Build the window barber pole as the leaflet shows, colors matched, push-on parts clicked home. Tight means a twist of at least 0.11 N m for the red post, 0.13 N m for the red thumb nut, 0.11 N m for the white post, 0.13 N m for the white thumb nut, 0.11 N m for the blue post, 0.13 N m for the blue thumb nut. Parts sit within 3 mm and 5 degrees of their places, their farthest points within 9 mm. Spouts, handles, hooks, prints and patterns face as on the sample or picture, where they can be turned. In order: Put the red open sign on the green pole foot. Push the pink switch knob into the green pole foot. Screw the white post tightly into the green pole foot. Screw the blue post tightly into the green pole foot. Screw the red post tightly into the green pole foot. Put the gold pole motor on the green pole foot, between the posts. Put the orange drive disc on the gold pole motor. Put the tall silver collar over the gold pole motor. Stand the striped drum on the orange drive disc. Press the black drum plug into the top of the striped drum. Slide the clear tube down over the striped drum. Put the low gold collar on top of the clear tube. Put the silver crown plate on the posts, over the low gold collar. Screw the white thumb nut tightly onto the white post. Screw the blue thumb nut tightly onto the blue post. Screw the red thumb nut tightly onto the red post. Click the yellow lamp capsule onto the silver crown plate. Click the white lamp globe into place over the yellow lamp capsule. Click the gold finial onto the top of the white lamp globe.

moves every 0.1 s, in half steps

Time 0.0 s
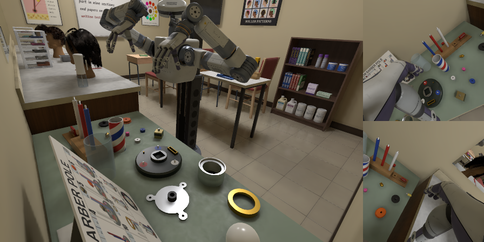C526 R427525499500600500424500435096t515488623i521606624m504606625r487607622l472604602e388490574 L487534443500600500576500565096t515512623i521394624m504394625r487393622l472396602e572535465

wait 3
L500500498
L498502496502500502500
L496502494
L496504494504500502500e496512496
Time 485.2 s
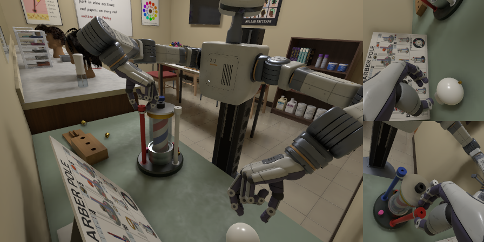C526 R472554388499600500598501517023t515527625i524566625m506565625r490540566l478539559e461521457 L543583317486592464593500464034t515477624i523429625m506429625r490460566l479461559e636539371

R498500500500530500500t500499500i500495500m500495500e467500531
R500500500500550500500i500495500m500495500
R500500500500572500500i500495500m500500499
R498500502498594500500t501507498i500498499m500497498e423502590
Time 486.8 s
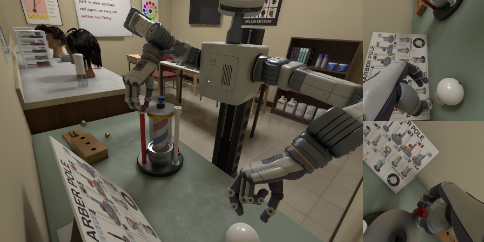C526 R472554388501600500434500425017t515530624i524562625m506562625r490540557l479540553e452493482 L543583317487592464593499464034t515477624i523429625m506429625r490460566l479461559e636539371

R500498502500614502500e578476422
R500498502500614502500
R500498502502614502500t500513497r499501499e578506418
R502498500502614500500e566532420
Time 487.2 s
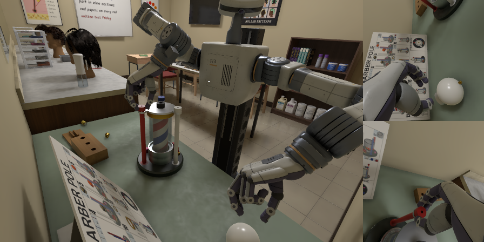C526 R472554388500600499400500495017t516529624i524561625m506562625r490541556l478541551e467491466 L543583317487592464593499464034t515477624i523429625m506429625r490460566l479461559e636539371

R502496500500614500500e544570423
R502498502500610500500
R500500502502590500500e557534450
R502498502502564502500e563498468
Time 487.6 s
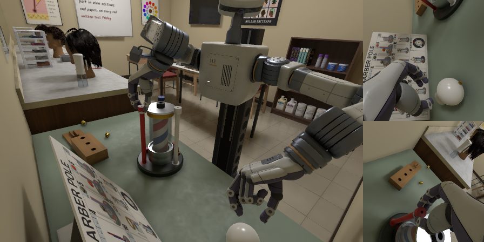C526 R471554388500600500423500563017t515529624i524561625m506562625r490542556l478541551e477501453 L543583317487592464593499464034t515477624i523429625m506429625r490460566l479461559e636539371

R504496502500534502500
R502498502500512500500
hold
hold
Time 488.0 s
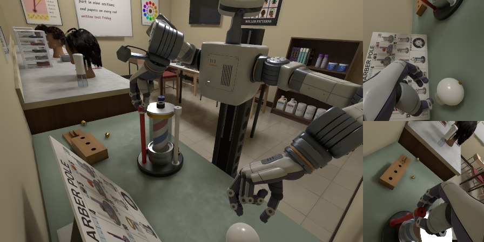C526 R472554388500600500434500575017t515529624i524561625m506562625r490542556l478541551e482501451 L543583317487592464593499464034t515477624i523429625m506429625r490460566l479461559e636539371

hold
R502498500500486500500t500507498i499497499m500496498r500501500
R502498500500470500500t500499500i500499500m500499500r500500499e478492515
R502500500500434500500t500498500i500502500m500502500r500499500e443498532
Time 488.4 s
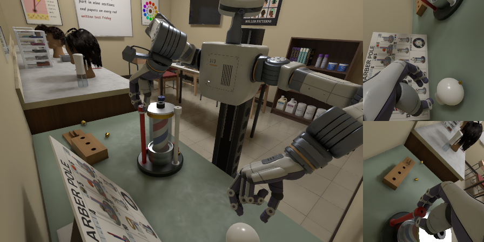C526 R472554388500600500424499565019t516528624i524563626m506562625r490542556l478541551e480500452 L543583317487592464593499464034t515477624i523429625m506429625r490460566l479461559e636539371

R500500500500402500500t499496500i500504500m500504500r500499500
R498498498500384500500t499496500m500505500
R500498500500382500500m500503500r500501500
R502500500500382498500t500499500i500502500m500502500r500500503l501498502
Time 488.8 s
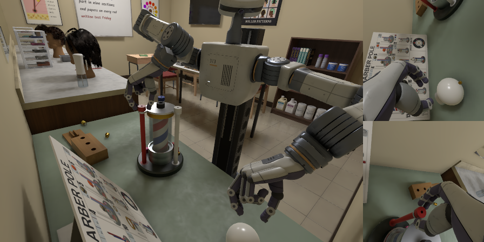C526 R472554388499600500400499491027t515524624i524566625m506567625r490542556l478541551e465496464 L543583317486592464593500464034t515477624i523429625m506429625r490460566l479461559e636539371

R500500500500382498500i500502500r500499503l501498505
R498500502500384500500m500501500r500499507l500499504e424512582
R500500502500382500500m500501500l500500503
R500500500500384500500r500500503l500501503
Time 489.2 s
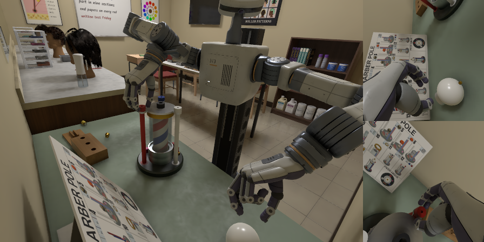C526 R472554388499600501439500421029t515525624i524568625m506568625r490540563l478540556e450499480 L543583318486592464593500464034t515477624i523429625m506429625r490460566l479461559e636539371

R498502500500386498500r500500502l500500503e442548564
R498502500500396498500r500500502
R498500498500402498500r500500502
R498502498500406498500r500500502l501500501
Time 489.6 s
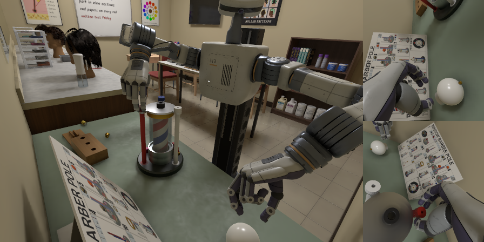C526 R472554388499600500507500400029t515525624i524568625m506569625r490540565l478539558e441509489 L543583318487592464593499464034t515477624i523429625m506429625r490460566l479461559e636539371

R498502500500404498500e490550490
R498502500500404500500l501500501
R500500500500398500500
R500502500500392500500e528542431
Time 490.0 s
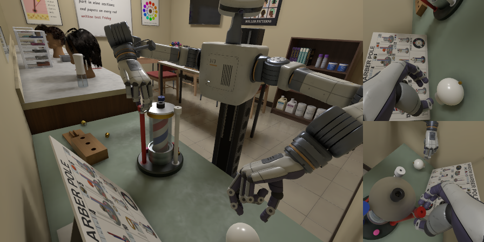C526 R472554388500600500569501427029t515525624i524568625m506569625r490540566l479539559e441519484 L543583318487592464593499464034t515477624i523429625m506429625r490460566l479461559e636539371

R500502498500386500500
R500500498500382500500
R502502500500384500500
R502500500500392500500
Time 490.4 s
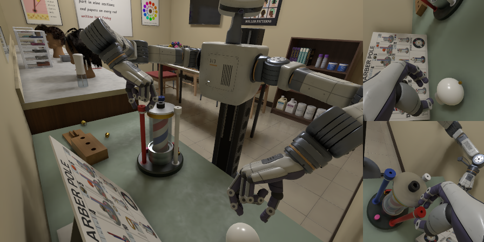C526 R472554388501600499600499498029t515525624i524568625m506569625r490540566l479539559e453523465 L543583317487592464593499464034t515477624i523429625m506429625r490460566l479461559e636539371

R502500500502428502500
R502498500502466502500
hold
hold
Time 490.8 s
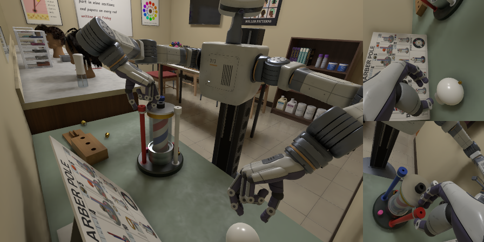C526 R472554388501600500598499522029t515525624i524568625m506569625r490540566l479539559e464522456 L543583318487592464593499464034t515477624i523429625m506429625r490460566l479461559e636539371

hold
hold
hold
R500502498
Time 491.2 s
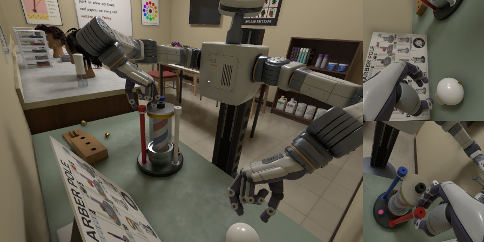C526 R472554388500600500598500522029t515525624i524568625m506569625r490540566l479539559e464521456 L543583317487592464593499464034t515477624i523429625m506429625r490460566l479461559e636539371

hold
hold
hold
R498500500500506500500t500505500i500495500m500495500e492494510
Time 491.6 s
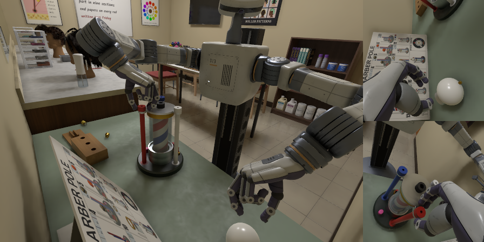C526 R472554388500600500598500521028t515525624i524568625m506568625r490540566l479539559e464522455 L543583317487592464593499464034t515477624i523429625m506429625r490460566l479461559e636539371

R498500502500514500500
R498500502500522500500t500505500i500495500m500495500
R500500500500530500500t500502500i500495500m500495500
R500500500500550500500t501500500i500499500m500495500
